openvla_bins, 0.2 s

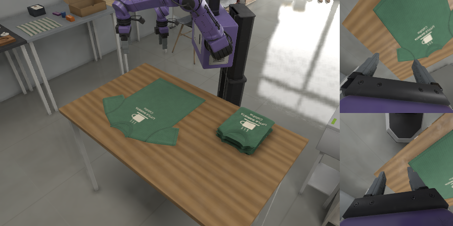R -42 -423 1641, 2 76 65, 32 61 -73, 60. L -221 -347 1389, 2 76 65, -1 65 -76, 91. Base. Camera 941, -2 -76 -65

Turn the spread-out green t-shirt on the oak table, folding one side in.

129 134 126 128 125 125 162 126 139 126 129 144 141 239 128 128 128
